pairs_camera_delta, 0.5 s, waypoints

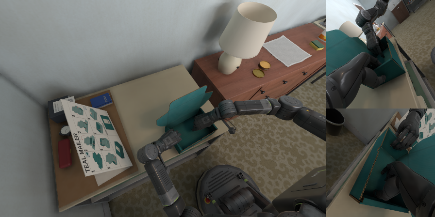R 215 112 875, 1 31 95, -93 35 -11, 37, tips 15 13 124, 14 87 125, 6 44 74, -10 40 66, -22 39 59. L 64 179 801, 20 22 95, -78 63 2, 15, tips 15 -33 123, 21 -62 125, 4 -64 125, -12 -65 121, -28 -66 109. Base. Camera 1629, 4 -49 -87

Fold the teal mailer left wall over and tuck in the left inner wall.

R: position x=+1 y=+5 z=+9 rotation rx=+0.3 ry=+1.4 rz=-0.6 grip=+4 thumb thumb_x=+0 thumb_y=-1 thumb_z=+0 index index_x=+2 index_y=+6 index_z=+1 middle middle_x=+0 middle_y=+0 middle_z=+0 ring ring_x=+0 ring_y=+0 ring_z=+0 little little_x=+1 little_y=+0 little_z=+0 | L: position x=+1 y=-4 z=-4 rotation rx=+1.2 ry=+1.2 rz=-0.9 grip=-14 thumb thumb_x=+6 thumb_y=-37 thumb_z=-20 index index_x=-1 index_y=+16 index_z=-6 middle middle_x=+1 middle_y=+9 middle_z=-4 ring ring_x=+0 ring_y=+5 ring_z=-1 little little_x=+0 little_y=+2 little_z=+0 | base forward=+0 left=+0 turn_left=+0.0
